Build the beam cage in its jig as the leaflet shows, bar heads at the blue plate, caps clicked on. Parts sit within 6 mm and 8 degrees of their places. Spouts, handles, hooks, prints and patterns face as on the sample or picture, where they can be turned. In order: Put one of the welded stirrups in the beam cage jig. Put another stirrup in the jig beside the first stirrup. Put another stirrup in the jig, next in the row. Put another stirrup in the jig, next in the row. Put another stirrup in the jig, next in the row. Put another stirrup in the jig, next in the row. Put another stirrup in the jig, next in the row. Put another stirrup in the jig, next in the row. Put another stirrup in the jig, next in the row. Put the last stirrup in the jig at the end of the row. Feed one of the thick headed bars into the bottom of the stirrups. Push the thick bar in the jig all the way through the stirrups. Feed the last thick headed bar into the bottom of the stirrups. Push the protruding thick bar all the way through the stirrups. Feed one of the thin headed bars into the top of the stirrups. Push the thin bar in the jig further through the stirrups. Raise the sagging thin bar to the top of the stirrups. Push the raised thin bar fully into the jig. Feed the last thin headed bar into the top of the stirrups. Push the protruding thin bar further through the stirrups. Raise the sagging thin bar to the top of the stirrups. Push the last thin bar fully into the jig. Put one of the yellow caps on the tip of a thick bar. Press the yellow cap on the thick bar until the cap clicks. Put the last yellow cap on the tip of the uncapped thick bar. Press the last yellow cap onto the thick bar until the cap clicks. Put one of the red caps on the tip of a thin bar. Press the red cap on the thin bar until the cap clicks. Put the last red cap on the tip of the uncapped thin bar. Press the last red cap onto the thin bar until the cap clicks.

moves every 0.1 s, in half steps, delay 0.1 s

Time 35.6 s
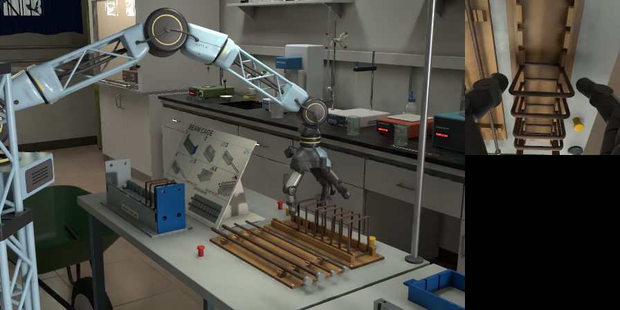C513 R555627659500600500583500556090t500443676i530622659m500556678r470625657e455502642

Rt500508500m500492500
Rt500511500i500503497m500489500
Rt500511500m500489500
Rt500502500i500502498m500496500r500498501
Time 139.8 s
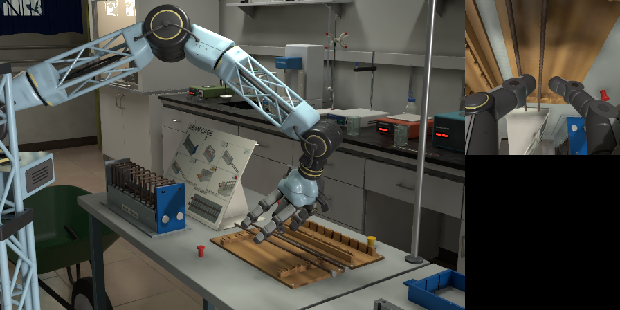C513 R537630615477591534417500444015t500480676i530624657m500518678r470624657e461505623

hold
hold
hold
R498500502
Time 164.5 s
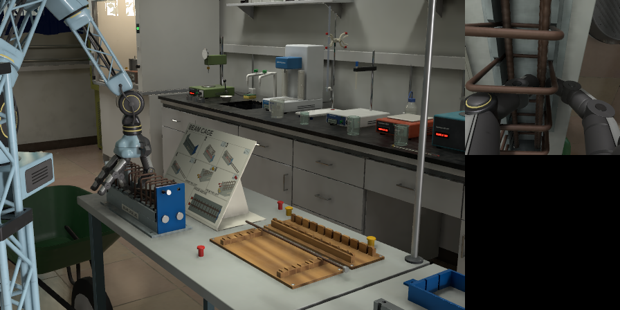C513 R421626705500600500417500444006t500484676i530624657m500514678r470625657e360460685

Rt500502499m500496498
Rt500507497i500495504m500489495r500495505
Rt500512495i500493506m500483491r500493506
Rt500513494i500493506m500482491r500493506
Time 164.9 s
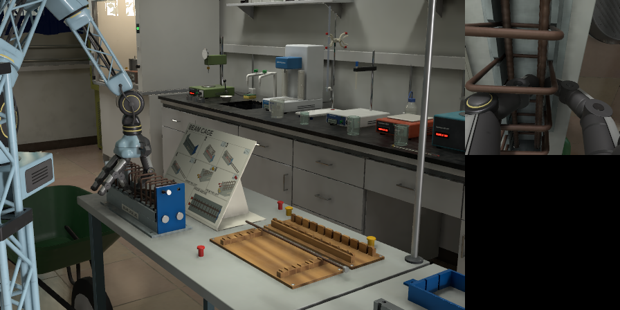C513 R420626705500600500417500444003t500485675i530622659m500511677r470623658e360460685

R500498498i500492506r500490508
R503492495502500502500t500512495i500492506r500493505
R505486495507500505500i500492506r500495503
R505480493512500508500i500492505r500497502
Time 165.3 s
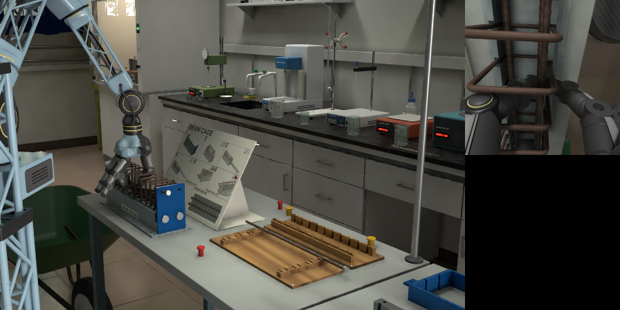C513 R421625705499600501417500444001t500486675i530613666m500511677r470609669e361459684

R503476495514500510500i500492505
R503474495514500510500i500492505
R503476495514500510500i500492504
R503480495514500508500
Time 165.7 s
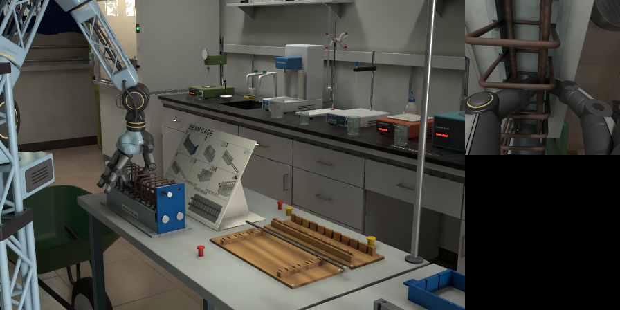C513 R421620704493599511417500444001t500486675i530604672m500511677r470605672e368454676

R504484497509500506500
R502490498505500503500i500495502
R502496498
hold
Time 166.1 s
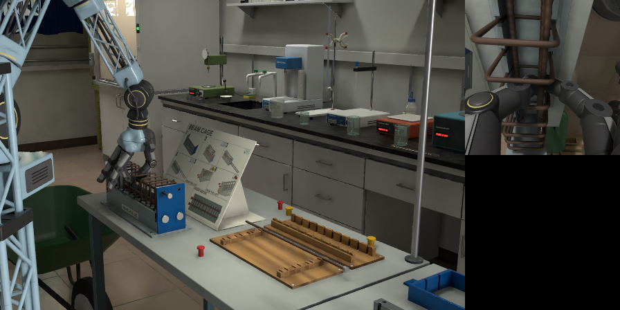C513 R422618703489598516417500444001t500486675i530596676m500511677r470605672e373451670

hold
hold
R500496500
R496494503
R493496507
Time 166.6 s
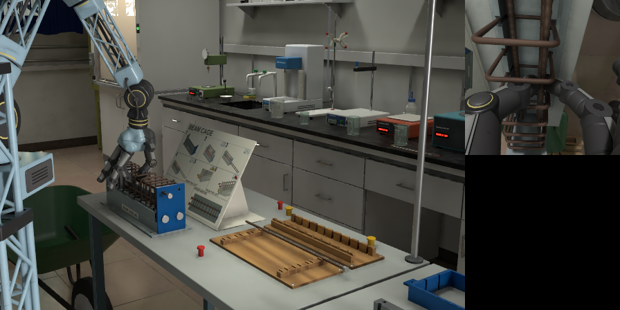C513 R422617704489598516417500444001t500486675i530595676m500511677r470605672e373450670

R490500514
R489502516
R490502514
R494500509
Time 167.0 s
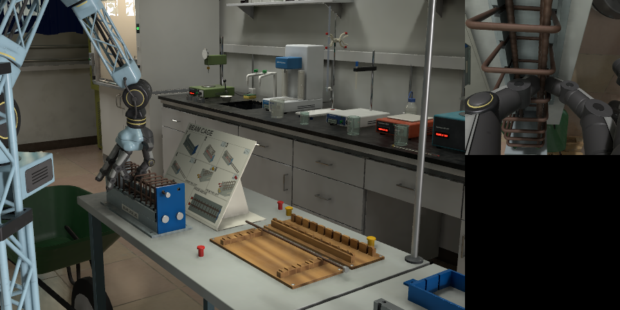C513 R420617706489598516417500445001t500486675i530595676m500511677r470605672e371451670

hold
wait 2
R500502500t500506498m500491497r500501499
Rt500500499m500499500r500501500
Rt500499500m500501500
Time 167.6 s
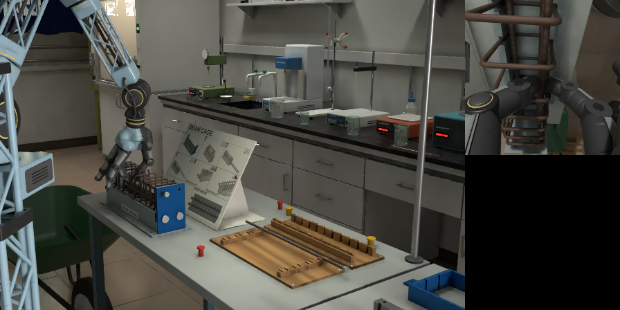C513 R419617707489598516417500445002t500486675i530595676m500511677r470604673e371451671

Rr500502499
Rt500499500m500501499
Rt500498500r500499501
Rt500495500m500504500r500499500
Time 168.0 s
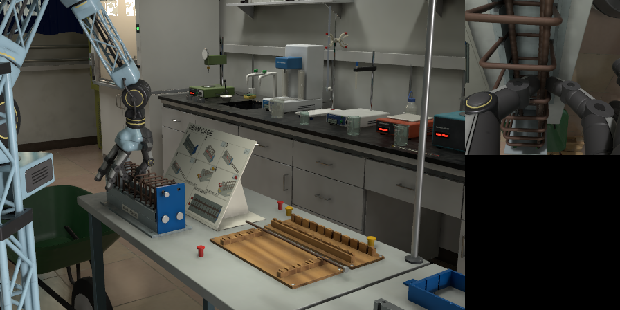C513 R419618707489598516417500444005t500485675i530595676m500513677r470606671e371451671

Rm500504500
Ri500507497m500504500r500505497
Rt500498501i500518490m500503501r500512492
R502486498t500498501i500520488m500503501r500519486
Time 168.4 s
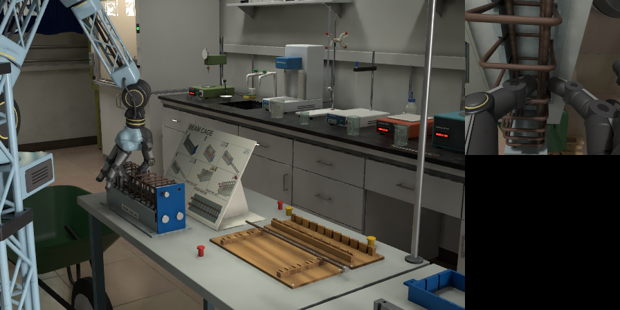C513 R419618707489598516417500445013t500481675i530596676m500516677r470601674e371451671

R503464495i500518488r500513491
R509448482502500502500i500513490r500509493
R522442462505500503500i500510493r500505496
R535454437505500505500i500506495r500507494
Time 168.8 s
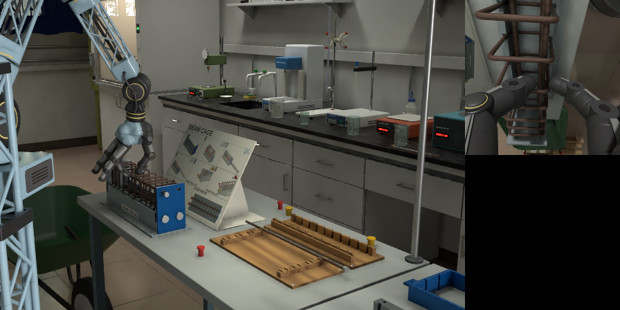C513 R420609705489598518417500445017t500479676i530619661m500519678r470617664e369445663

R548478416507500505500r500507494
R553496407509500506500i500502499
R554498405509500506500
R554498403509500506500
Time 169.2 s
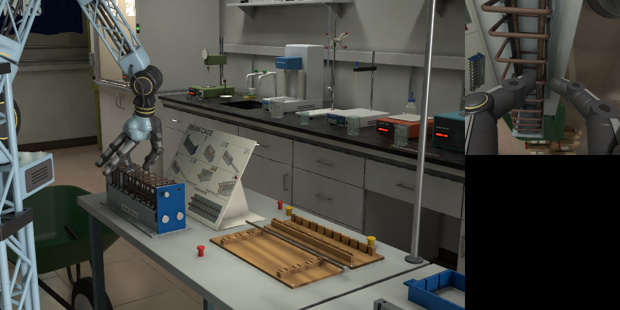C513 R429605689485596523417500445017t500479676i530624657m500519678r470624658e376443655

R552500403509500506500
R554500403509500506500
R554500403509500506500
R554500403509500506500
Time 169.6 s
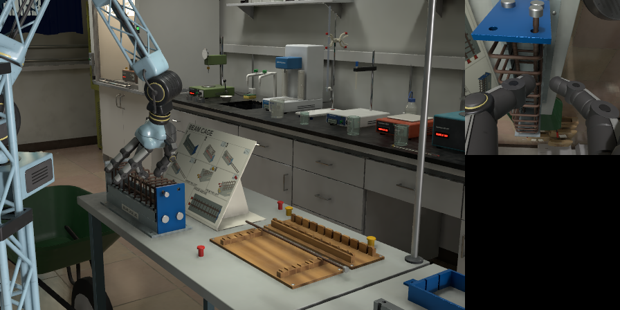C513 R441604668481593530417500444017t500479676i530625657m500519678r470624657e389444648

R552500405509500506500
R545518421507500507500
R529552446505500505500
R513566479
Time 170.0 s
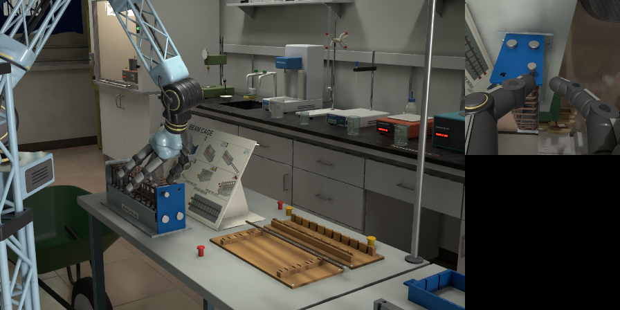C513 R452606649476590536417500444017t500479676i530625657m500519678r470624657e404449643

R495554505
R483530519
R478512526500500500500
R486502523
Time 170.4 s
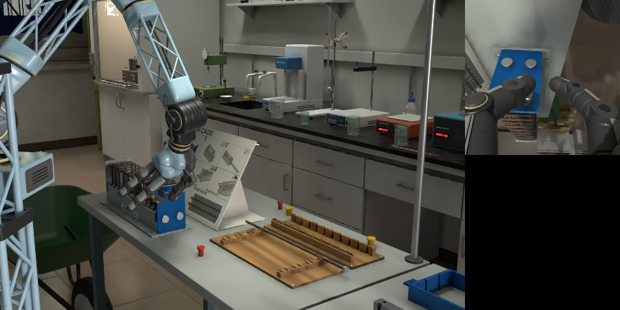C513 R452617648475589537417500444017t500479676i530625657m500519678r470624657e414456646

R494498511
hold
R500500500
hold
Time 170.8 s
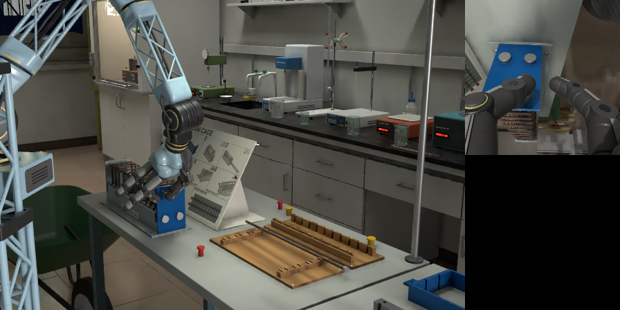C513 R450617651475589537417500444017t500479676i530625657m500519678r470624657e412456647

hold
R494500509
R489500516
R487500519t500499500
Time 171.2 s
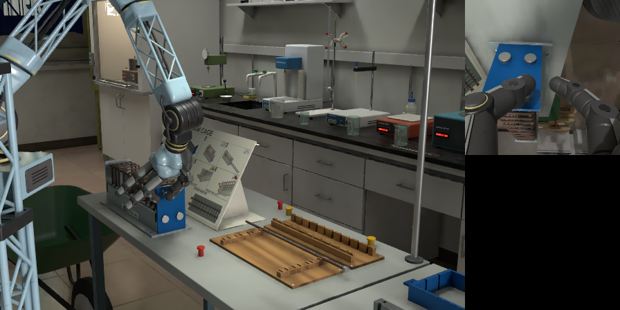C513 R449617651474589537417500444017t500479676i530625657m500519678r470624657e412456647

R489500516
R490500512
R494500509
hold
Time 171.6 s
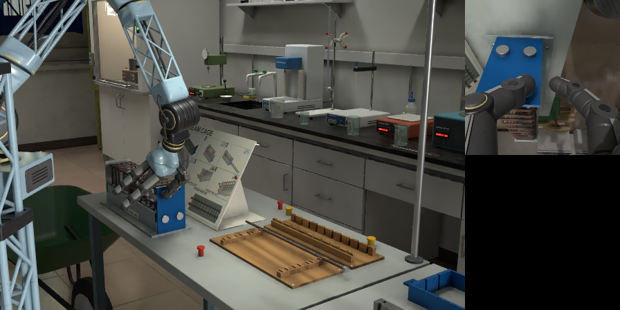C513 R447617655475589537417500444017t500478676i530625657m500519678r470624657e410455648

R498498502
hold
Rt500499501
R502500500t500501500m500499500
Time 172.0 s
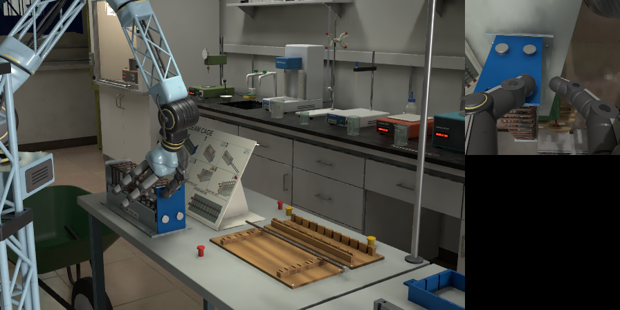C513 R447617655475589537417500445017t500478676i530625657m500519678r470624657e410455649

R511496484i500499501m500497499
R527490467t500505498i500495504m500492497r500497502
R550488452t500508497i500493506m500488495r500493506
R572490447500500498500t500500501i500501499m500502501r500501499
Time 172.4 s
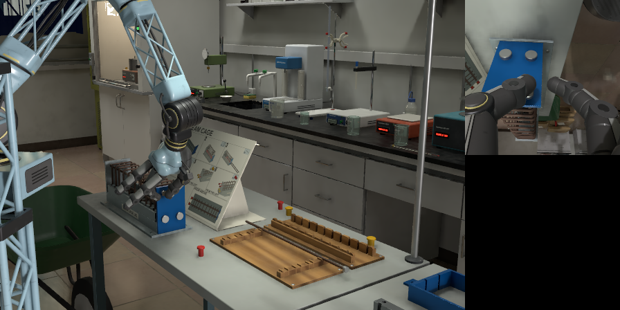C513 R452615649475589537417500444007t500482674i530621660m500512675r470621660e413455646

R589496452
R598500458t500496502
R603502463
R604504467498502498500
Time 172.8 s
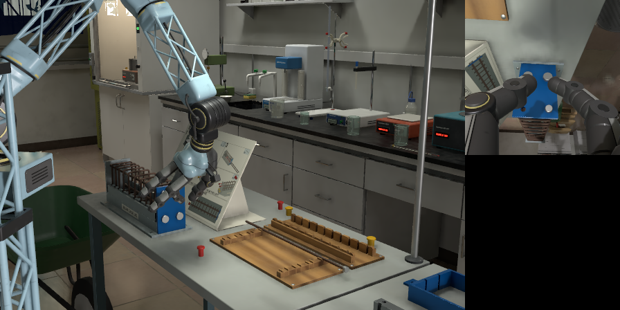C513 R470615641475589537417500444014t500480676i530624658m500517678r470624658e421461645

R605504471
R603504473
R605506473500500498500
R605506473499500496500
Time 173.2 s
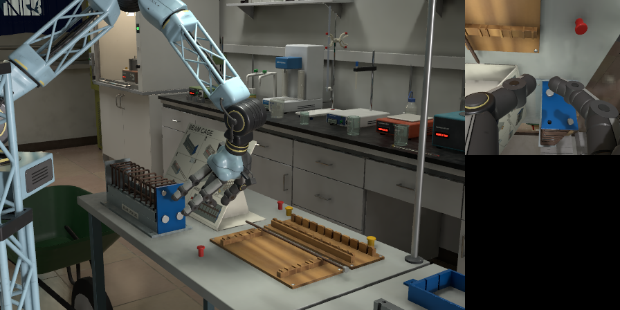C513 R493616634475590536417499445015t500480676i530624657m500518678r470624657e433471643

R603506475
R603506475
R605508473498502498500
R605508471
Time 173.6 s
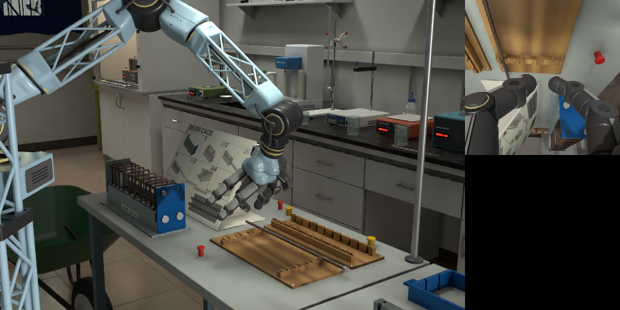C513 R516617629476590535417499444015t500480676i530624657m500518678r470624657e445484639

R603514473499502496500
R601524474
R587542476499500496500
R570556481
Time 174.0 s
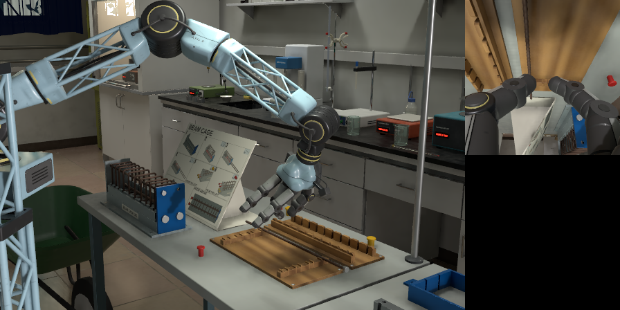C513 R540623622476591534417499444015t500480676i530624657m500518678r470624657e459505630

R541556493
R518546497
R502524502
hold
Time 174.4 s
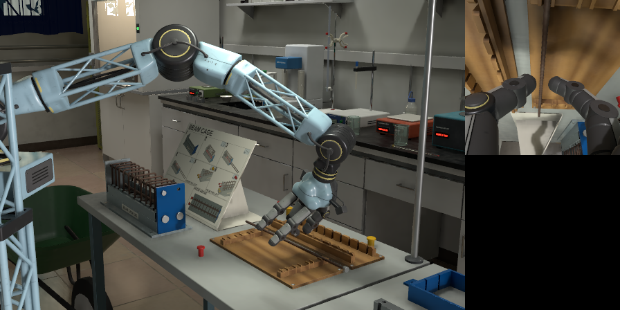C513 R546633621476591534417499444015t500480676i530624657m500518678r470624657e464515627

R500498500
R500500500
hold
hold
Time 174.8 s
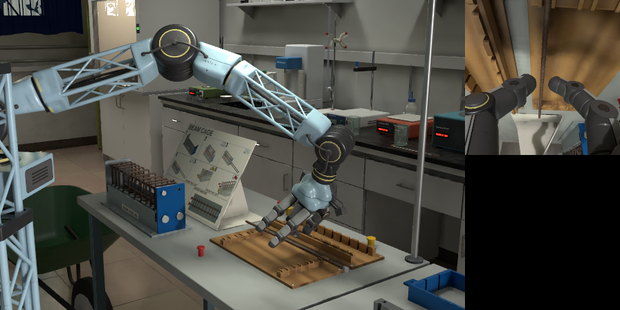C513 R546633621477591534417500445015t500480676i530624657m500518678r470624657e464515627

R498514500
R498532500500500498500
R500540500
R500536498498500500500
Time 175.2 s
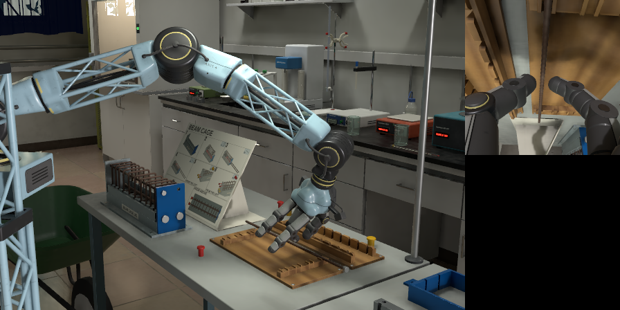C513 R546638621478591534417500444015t500480676i530624657m500518678r470624657e465517627

R500532498
R500526500
R498516500
hold
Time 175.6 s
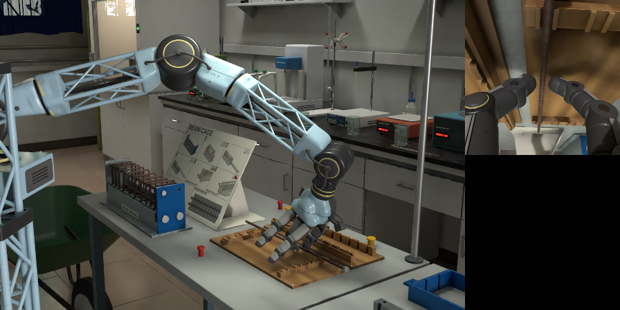C513 R546644621477592533417499444015t500480676i530624657m500518678r470624657e466521627

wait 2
Rt500504500m500497500
Rt500505500m500495500
Rt500505500
Rt500505500m500495500
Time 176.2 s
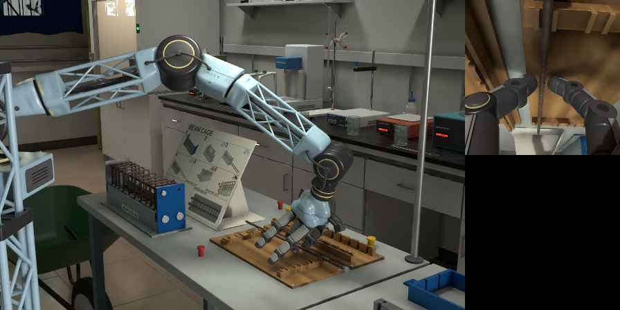C513 R546644621478592533417500444011t500482676i530624657m500516678r470624657e466521627

Rt500505500m500495500
Rt500500499m500499500
Rt500508496i500498502m500489495r500498502
Rt500516492i500493506m500477488r500493506
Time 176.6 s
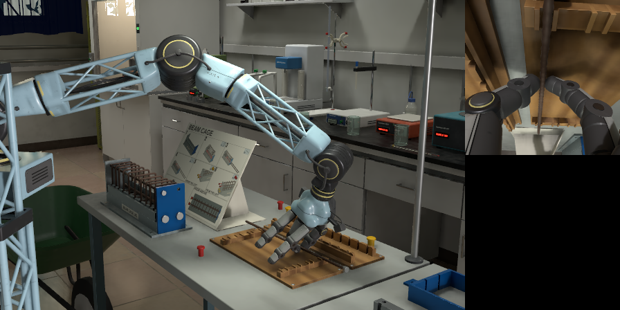C513 R546644621478592533417500445005t500485677i530624657m500513679r470624657e466521627

Rt500522489m500469482
R500498500i500492506m500470483r500492506
Ri500492506r500492506
R500496500i500492506r500492506
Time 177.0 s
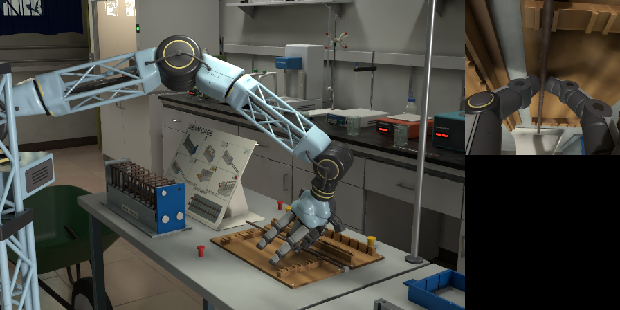C513 R546644621478592533417500444001t500487675i530617663m500511677r470617663e466521627

R500494500i500492505r500492505
R500490500i500492505r500492505
R498484500i500492505r500492505
R498478500i500492505r500492505
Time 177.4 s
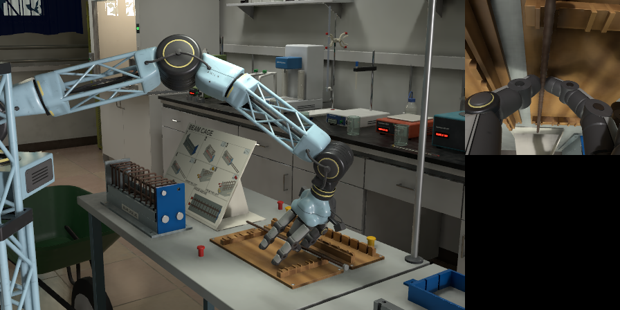C513 R546643621478592533417500445001t500487675i530607670m500511677r470607670e465520627

R496468499e494482509
R493460495
R488452490500500502500
R479450485501500506500
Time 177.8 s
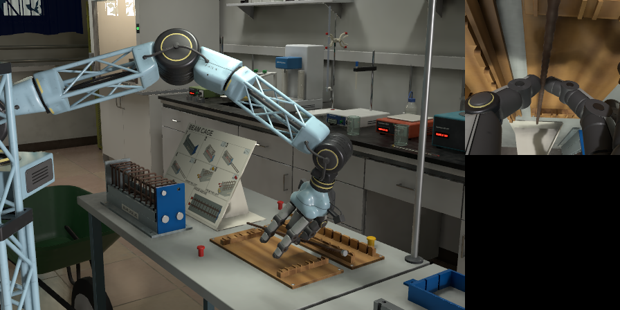C513 R545636620478592533417500445001t500487675i530600675m500511677r470600675e463514628

R468448479501500506500
R459450473501500506500
R450454468499500508500
R443462464500500510500
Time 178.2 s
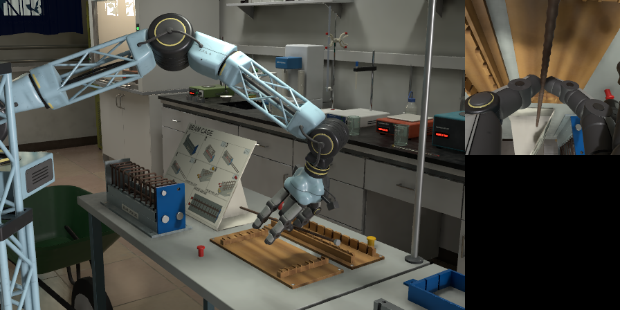C513 R537625615474591534417497445001t500487675i530600675m500511677r470600675e460504628

R436470463500500510500
R432474461500500510500
R431480466502498510500
R430486470502498510500
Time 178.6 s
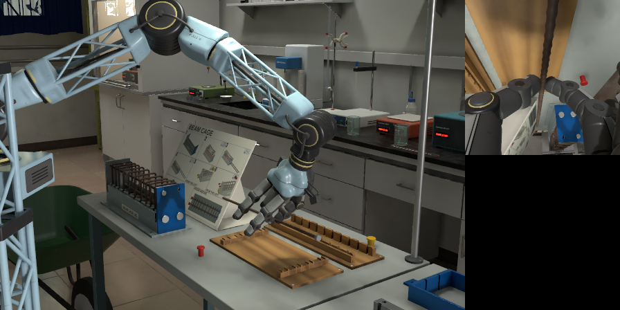C513 R525619608469589534417492445001t500487675i530600675m500511677r470600675e456497627

R435492475499500508500
R442496482499500506500
R454498490499500506500
R464500494
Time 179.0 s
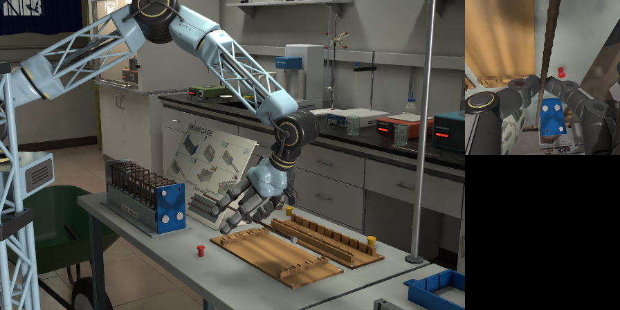C513 R510617602465587534417488445001t500487675i530600675m500511677r470600675e452489627

R477500498
R486500499500498502500
R492500499
hold
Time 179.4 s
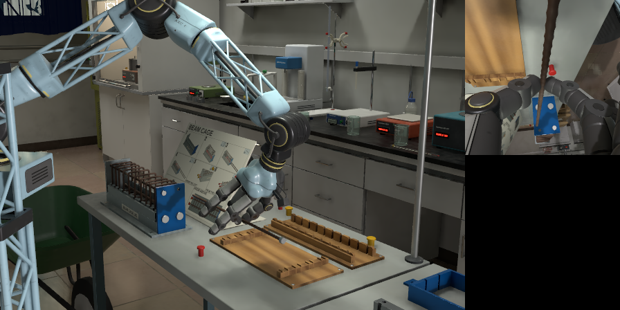C513 R505617602463587534418486445001t500487675i530600675m500511677r470600675e451488627

hold
R500500500
hold
hold
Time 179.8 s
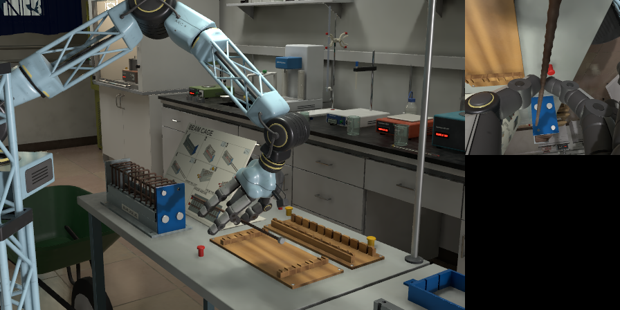C513 R505617602463587534418486445001t500487675i530600675m500511677r470600675e451488627

R488498514
R475498529
R468496538
R468496536
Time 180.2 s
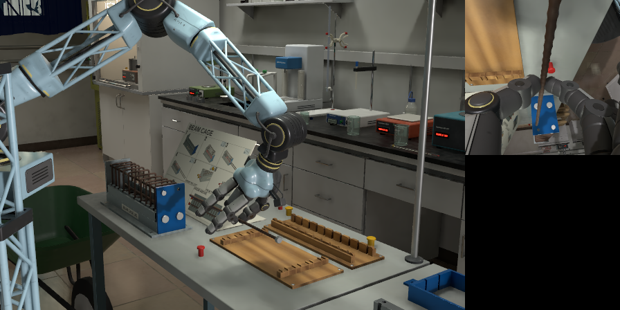C513 R502618605463587534418486445001t500487675i530600675m500511677r470600675e450486629

R471496534
R477498529
R484498523
R487498519
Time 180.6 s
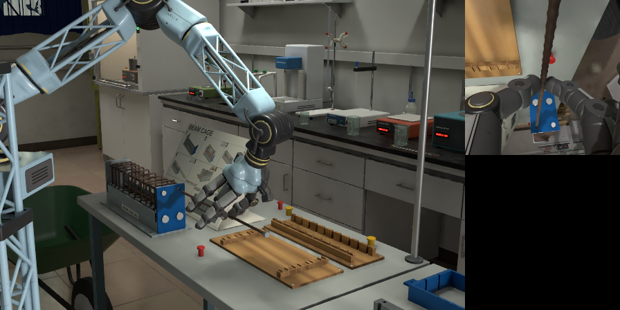C513 R496617612463587534418486445001t500487675i530600675m500511677r470600675e445482634

R488498514
R490500514
R494500509
hold
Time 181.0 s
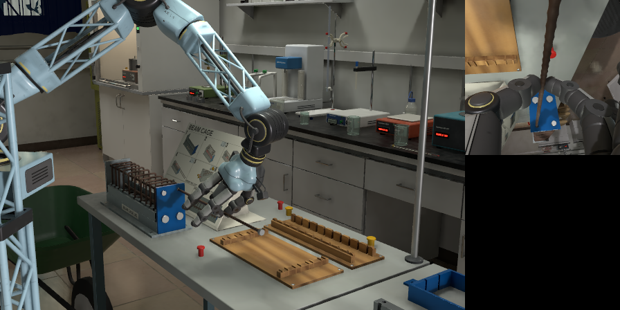C513 R494617616463587534418486445001t500487675i530600675m500511677r470600675e443480636

hold
hold
R494498513
R489496528500498500500
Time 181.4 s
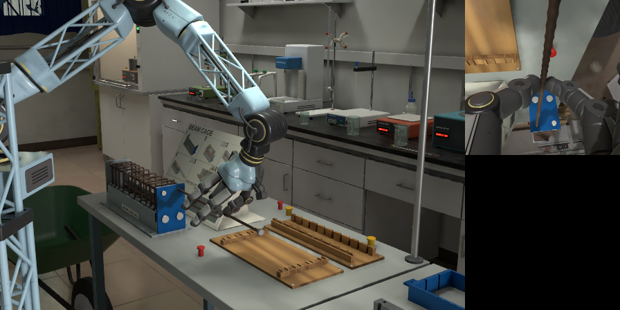C513 R493617616463587534418486445001t500487675i530600675m500511677r470600675e443480636

R484494537498496500500e483492529
R483494540498496498500
R476494547498498498500
R465490553496500499500
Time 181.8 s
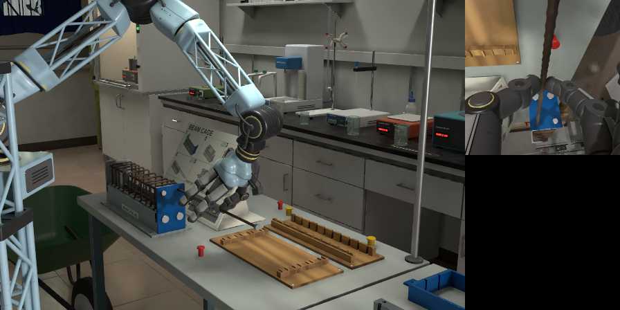C513 R490616625463587532419486443001t500487675i530600675m500511677r470600675e438477643

R460486558493500495500
R456484561491500494500
R456484561489502494500
R458484560488502492500t500519491m500469483
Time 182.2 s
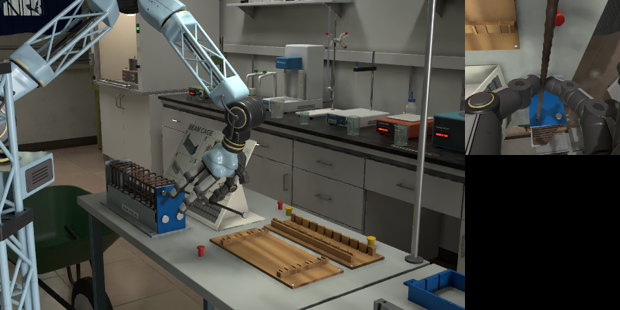C513 R481614637466590527418486444001t500487675i530600675m500511677r470600675e426469652

R458488562486502492500
R456492563486502492500
R456496563486500492500
R458500562486500492500
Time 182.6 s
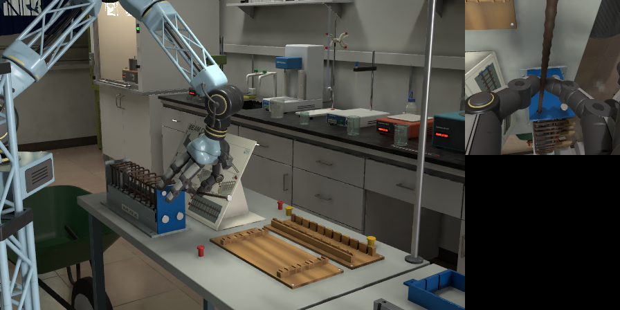C513 R473612649472594519417486447001t500487675i530600675m500511677r470600675e415464659

R458508562489502494500
R460512560491502496500
R468512550495500497500
R476510537
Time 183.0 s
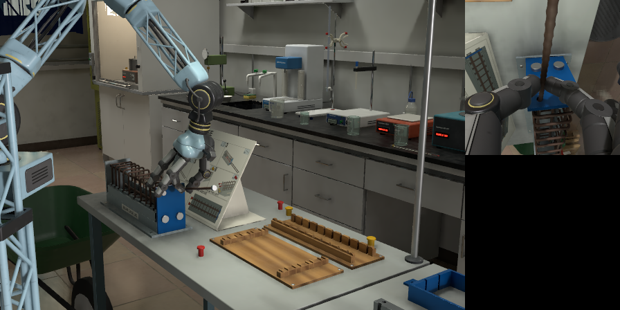C513 R464614663477597511415486449001t500487675i530600675m500511677r470600675e401461669

R489506518500500500500
R497500507
hold
hold
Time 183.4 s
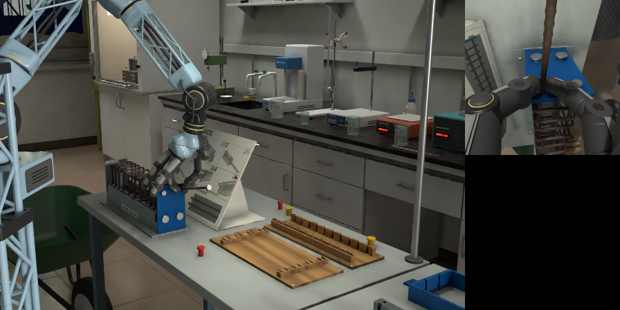C513 R461615667478597510415486449001t500487675i530600675m500511677r470600675e400461670

R500500500500500500500t500515494m500476488
Rt500505498m500491496
Rt500499500m500500501
Rm500501500
